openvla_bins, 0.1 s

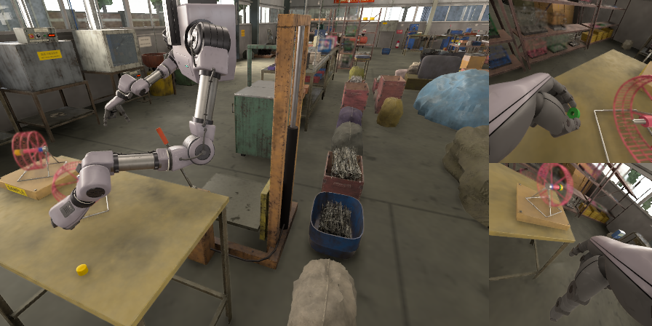R -701 -225 1396, 1 87 49, -89 23 -39, 71, tips 15 -12 123, 26 104 124, 5 44 74, -11 40 67, -27 38 60. L -555 168 819, -30 40 87, 75 -47 47, 20, tips 15 -29 124, 22 -64 125, 5 -64 125, -12 -41 59, -27 -39 53. Base. Camera 625, -1 -87 -49

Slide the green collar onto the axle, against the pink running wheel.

128 128 128 128 128 128 189 128 128 128 128 128 128 128 128 128 128 128 128 128 128 128 128 124 130 139 125 134 15 128 128 128 128 128 128 128 128 128 128 128 128 128 128 128 128 128 128
